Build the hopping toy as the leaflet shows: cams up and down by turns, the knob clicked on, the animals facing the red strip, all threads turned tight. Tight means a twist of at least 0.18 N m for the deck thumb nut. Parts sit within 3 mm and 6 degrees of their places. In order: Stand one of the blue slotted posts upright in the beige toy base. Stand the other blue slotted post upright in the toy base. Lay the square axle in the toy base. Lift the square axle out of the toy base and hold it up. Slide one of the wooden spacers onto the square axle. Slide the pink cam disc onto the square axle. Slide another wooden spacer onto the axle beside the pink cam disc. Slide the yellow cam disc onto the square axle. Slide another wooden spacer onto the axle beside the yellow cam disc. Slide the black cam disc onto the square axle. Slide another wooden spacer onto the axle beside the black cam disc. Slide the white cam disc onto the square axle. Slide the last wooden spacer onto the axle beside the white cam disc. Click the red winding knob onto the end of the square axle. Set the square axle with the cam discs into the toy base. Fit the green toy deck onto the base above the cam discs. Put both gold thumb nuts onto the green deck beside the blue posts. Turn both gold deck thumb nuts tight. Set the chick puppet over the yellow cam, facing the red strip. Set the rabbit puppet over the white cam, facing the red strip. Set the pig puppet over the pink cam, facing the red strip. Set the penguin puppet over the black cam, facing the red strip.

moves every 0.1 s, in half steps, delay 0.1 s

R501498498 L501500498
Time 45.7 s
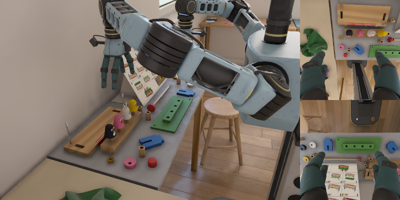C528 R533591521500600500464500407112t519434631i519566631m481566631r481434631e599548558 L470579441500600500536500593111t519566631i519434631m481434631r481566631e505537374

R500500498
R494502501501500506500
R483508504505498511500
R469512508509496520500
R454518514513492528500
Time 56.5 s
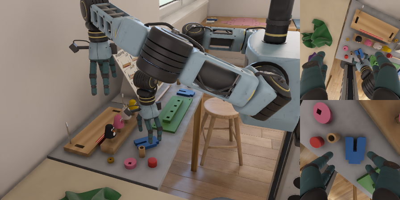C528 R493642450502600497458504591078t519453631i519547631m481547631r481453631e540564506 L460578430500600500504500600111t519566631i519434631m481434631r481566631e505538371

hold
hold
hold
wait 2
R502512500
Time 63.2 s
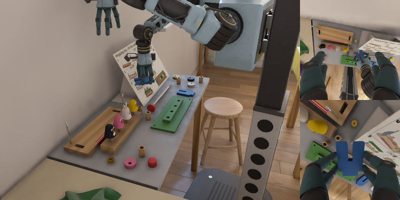C528 R488618525501600500475500597053t519466630i519535631m481535631r481466631e546538569 L454554510500600500521500598111t519566631i519434631m481434631r481566631e489513443

hold
R515478500500474500500 L503480497
R528460503500446500500 L504460501
R536446505500428500500 L505424503
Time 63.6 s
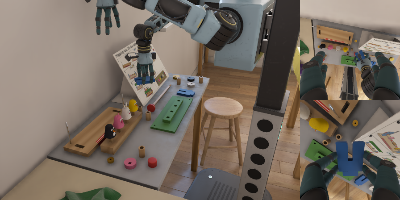C528 R489616525501600500467500594053t519466630i519535631m481535631r481466631e546538570 L454552509500600500521500598111t519566631i519434631m481434631r481566631e489512443

R538446505500428500500 L505394503
R528460503500448500500 L504374501
L505374497t500494500i500506500m500506500r500494500
L506400482501494498500t500488500i500512500m500512500r500488500e530462538
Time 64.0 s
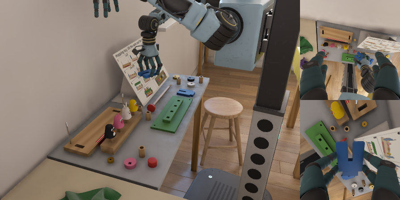C528 R495608526500600500434500575053t519466630i519535631m481535631r481466631e549533575 L454534510500600500521500598111t519566631i519434631m481434631r481566631e492507448

L508440465503488495500t500488500i500512500m500512500r500488500e522470499
L509498438504478493500t500489500i500511500m500511500r500489500
L512548418506470490500t500489500i500511500m500511500r500489500
L513592422507464486500t500489500i500511500m500511500r500489500
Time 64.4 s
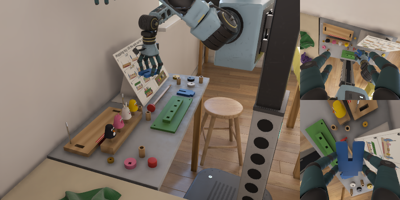C528 R495608526500600500433500574053t519466630i519535631m481535631r481466631e549533576 L455526503503600502512497599086t519551631i519448631m481448631r481552631e496502448

L514618441508462483500t500489500i500511500m500511500r500489500
L513632476508462482500t500489500i500511500m500511500r500489500
L512636507506462482500t500489500i500511500m500511500r500489500
L510636532505464480500t500488500i500511500m500511500r500489500
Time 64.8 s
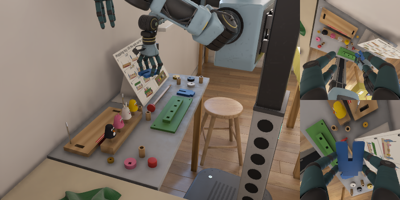C528 R495608526501600500433500574053t519466630i519535631m481535631r481466631e549533576 L457546494511599509489492599059t519537631i519461632m481461631r481539631e492511429

L509636543503464481500t500495500i500511500m500511500r500488500
L508636548503464481500t500495500i500505500m500505500r500495500
L506636550503462481500t500499499
L506636548503462481500t500491498i500511497m500511497r500489497e478546528
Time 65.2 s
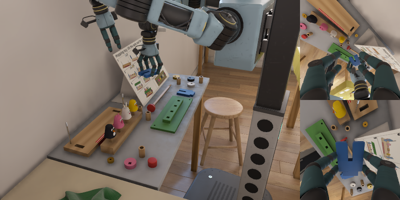C528 R495608526500600500433500574053t519466630i519535631m481535631r481466631e549533576 L458571502521597514467494594041t519528631i519471632m481471632r481529632e488520428

L506638542503462481500t500499499i500502499m500502499r500498499e479546532
L507638535501464481500t500492499i500512497m500512497r500487497
L505638530501464481500t500503501i500498501m500498501r500502501
L506634532499468482500t500503501r500503501
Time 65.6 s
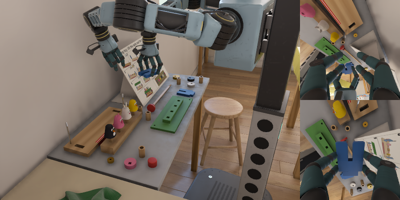C528 R495608526500600500433500574053t519466630i519535631m481535631r481466631e549533576 L459595509529593520446499584027t519522630i519479630m481479630r481521630e484528433

L506626540500472484500
L506610556
L507594570
L509582576
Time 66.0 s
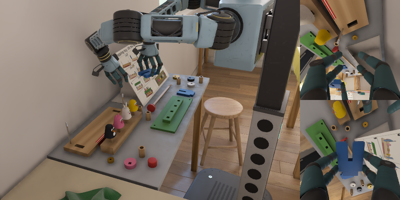C528 R495608526500600500433500574053t519466630i519535631m481535631r481466631e549533576 L460617517535590525434505575035t519526631i519475631m481475631r481525631e481539442

Rt500536488 L509580568
L509580545
L509578520
L508562506
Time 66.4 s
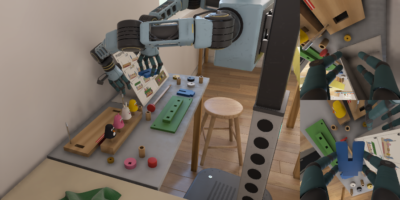C528 R495608526500600500433500574053t519466630i519535631m481535631r481466631e549533576 L461631527535590525434505575035t519526631i519474631m481474631r481526631e482549455

L506544500
L504524499
L504510499
hold
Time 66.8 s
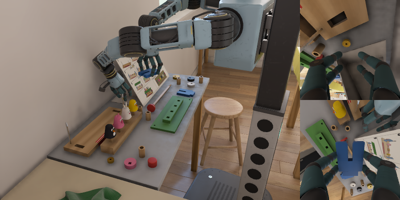C528 R495608526500600500433500574053t519466630i519535631m481535631r481466631e549533576 L461639527534590525434504575035t519526631i519474631m481474631r481526631e483554457

hold
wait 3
L506506500500498500500
L508514500
L514528497
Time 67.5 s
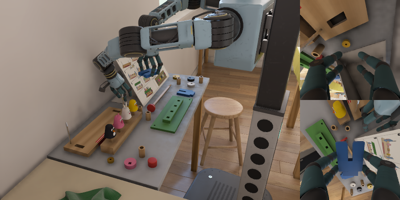C528 R495608526501600500433500574053t519466630i519535631m481535631r481466631e549533576 L461640527534591525434504575035t519526631i519474631m481474631r481526631e483555457

L516536496
L517542496
L516542496
L516536496e506518515
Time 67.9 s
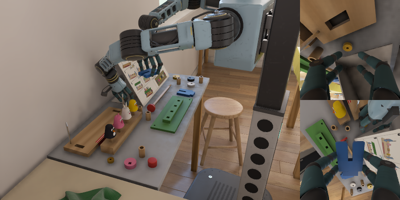C528 R495608526501600500433500574053t519466630i519535631m481535631r481466631e549533576 L463646527534591526433504575035t519526631i519474631m481474631r481526631e483558458

L514528497t500494500i500506500m500506500r500494500
L510516498t500498500i500502500m500502500r500498500
Lt500495499i500508498m500508498r500492498
Lt500495500i500505500m500505500r500495500
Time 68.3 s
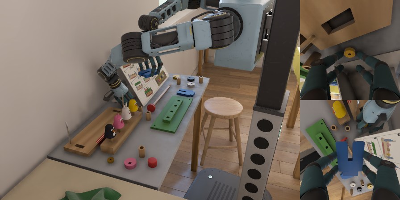C528 R495608526500600500433500574053t519466630i519535631m481535631r481466631e549533576 L465651526534591526433504575029t519523631i519477631m481477631r481523631e484560459

Lt500496500
L504502499498500499500t500496501i500503501m500503501r500497501
Lt500496500i500499500m500503500r500497500
Lt500499500i500502500m500502500r500499500
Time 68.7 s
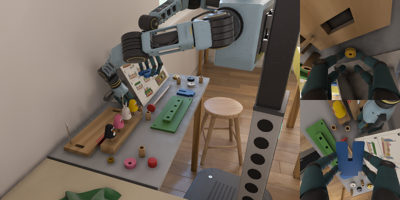C528 R495608526500600500433500574053t519466630i519535631m481535631r481466631e549533576 L465651526533591526433503575023t518521631i519481631m481482631r481518631e484560459

Lt500495498i500509497m500507497r500494497
Lt500492497i500516494m500512495r500488495
L505500497t501489496i500517493m500514494r500486494
L501492498i500515494r500490496
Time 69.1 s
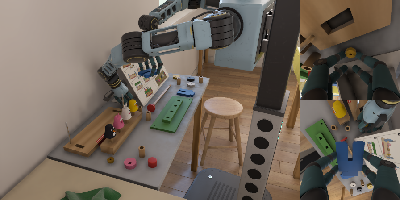C528 R495608526500600500433500574053t519466630i519535631m481535631r481466631e549533576 L465651526534591525433504574020t518519631i519484631m481489629r481512629e484560459

L498482499r500494498
L490462502t500489497i500515494m500505498
L487444505
L485430506
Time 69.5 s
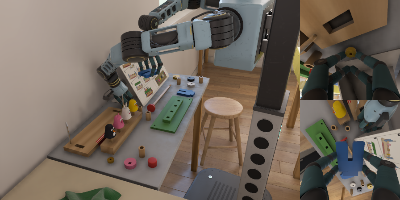C528 R495608526501600500433500574053t519466630i519535631m481535631r481466631e549533576 L464649526534591525433504574018t519519630i519484630m481494627r481506627e484559459

L485422506
L488410501
L492402494
L495400464
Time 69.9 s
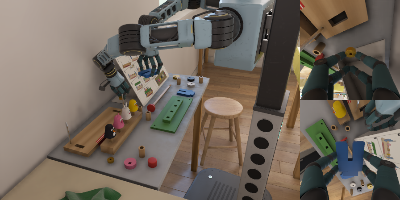C528 R495608526501600500433500574053t519466630i519535631m481535631r481466631e549533576 L461636527534591525433504574018t519518630i519484630m481494627r481506627e482552457

L499406432
R504498499 L515418405500496500500
L535434392500492500500
L561458390500488498500
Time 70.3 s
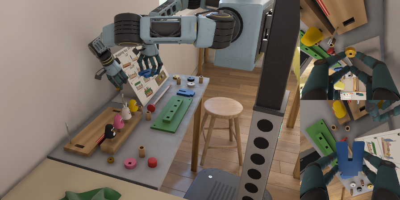C528 R495608526501600500433500574053t519466630i519535631m481535631r481466631e549533576 L461619517533591525433504574018t519518630i519484630m481494627r481506627e481541443

L582482391500486498500
L596510397500484498500e544514371
L601534402500482498500e555536373
L601556409500482498500e558548393
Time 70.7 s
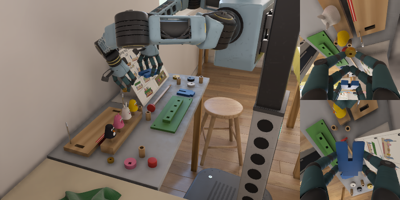C528 R495608526501600500433500574053t519466630i519535631m481535631r481466631e549533576 L472615499530591529427503568018t519518630i519484630m481494627r481506627e487537418

L598570413500482498500e560546404
L593582419500482498500e566546419
L587588420500482498500
L574586415500482498500
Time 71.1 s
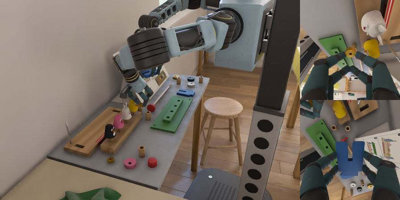C528 R495608526501600500433500574053t519466630i519535631m481535631r481466631e549533576 L489626483527591532419503559018t519518630i519484630m481494627r481506627e499545400

L558580411500482498500
L533558419500484500500e555506455
L514534434500490500500e542498469
L504514460e523494484
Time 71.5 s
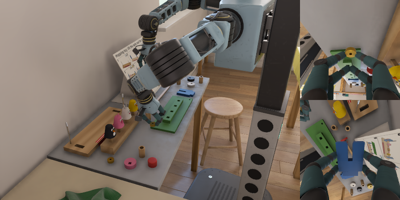C528 R495608526501600500433500574053t519466630i519535631m481535631r481466631e550533576 L500641468524590535413504550018t519518630i519484630m481494627r481506627e511550389

L502504483498498500500
L501500496
hold
hold
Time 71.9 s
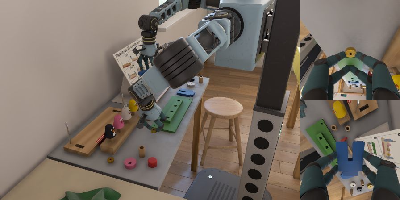C528 R495608526501600500433500574053t519466630i519535631m481535631r481466631e549533576 L500643463523590536412504548018t519518630i519484630m481494627r481506627e514549387

hold
L502498501
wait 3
L502510500i501515495
L502524500
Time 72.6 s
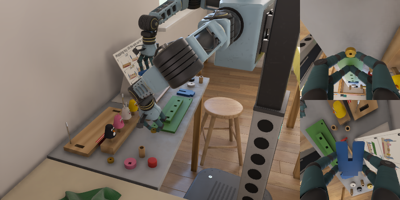C528 R495608526501600500433500574053t519466630i519535631m481535631r481466631e549533576 L500643463523591536412504548018t519518630i519484630m481494627r481506627e514549387

L502536500i501515495
L502540500i501516494
L502532500i501516494
L502522501t500493497i501513495m500504498r500496498
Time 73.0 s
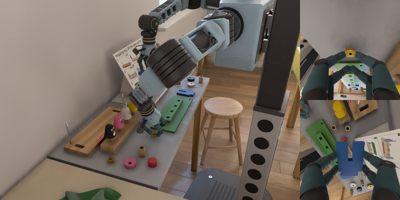C528 R495608526501600500433500574053t519466630i519535631m481535631r481466631e549533576 L500649463524590536412504548018t519518630i519483631m481494627r481506627e510550390

Lt500498499i500504498m500501499r500499499
L502504501t500501500i500499500m500499500r500501500
Lt500503500i500497500m500497500r500503500
Lt500505500i500496500m500495500r500505500
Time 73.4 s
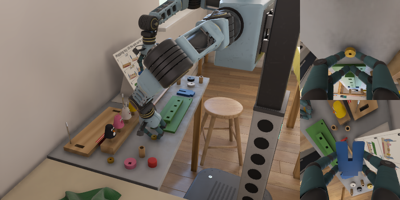C528 R495608526500600500433500574053t519466630i519535631m481535631r481466631e549533576 L500651463523591536412504548021t519519630i519481631m481493627r481507627e508550391

Lt500511501i500491500m500485503r500515503
Lt500512501m500485503r500516503
Lt500512501i500495500m500487503r500513503
Lt500509501r500508502
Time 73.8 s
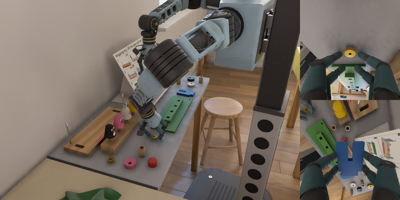C528 R495608526500600500433500574053t519466630i519535631m481535631r481466631e549533576 L500651463523591535412504548037t518527630i519474631m481480630r481521630e508550391

Lt500507501m500495501r500504501
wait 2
Lt500503501r500501500
Lt501502501
hold
Lt501501500
L502500500
